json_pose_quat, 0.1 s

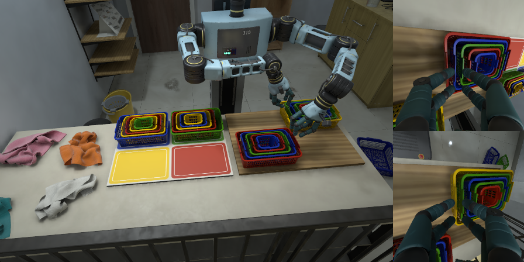R 353 184 136, 0 42 -91, 0 91 42, 12, tips 19 -14 132, 19 14 131, -19 14 131, -19 -14 131. L 543 175 136, 0 -42 -91, 1 -91 42, 13, tips 19 14 131, 19 -14 131, -19 -14 131, -19 14 131. Base. Camera 1189 -244 806, -72 2 -70, 7 100 -5
{"right": {"position": [0.353, 0.184, 0.136], "rotation": [0.001, 0.001, -0.977, -0.215], "gripper": 0.012, "thumb": [0.019, -0.014, 0.132], "index": [0.019, 0.014, 0.131], "middle": [-0.019, 0.014, 0.131], "ring": [-0.019, -0.014, 0.131]}, "left": {"position": [0.543, 0.175, 0.136], "rotation": [0.215, 0.977, 0.003, 0.001], "gripper": 0.013, "thumb": [0.019, 0.014, 0.131], "index": [0.019, -0.014, 0.131], "middle": [-0.019, -0.014, 0.131], "ring": [-0.019, 0.014, 0.131]}, "base": [0.000, 0.000, 0.000]}

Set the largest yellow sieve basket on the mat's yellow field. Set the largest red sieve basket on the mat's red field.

{"right": {"position": [0.353, 0.182, 0.137], "rotation": [0.000, 0.001, -0.976, -0.216], "gripper": 0.011, "ring": [-0.019, -0.014, 0.132]}, "left": {"position": [0.543, 0.174, 0.136], "rotation": [0.214, 0.977, 0.003, 0.001], "gripper": 0.012, "thumb": [0.019, 0.014, 0.132]}, "base": [0.000, 0.015, 0.000]}
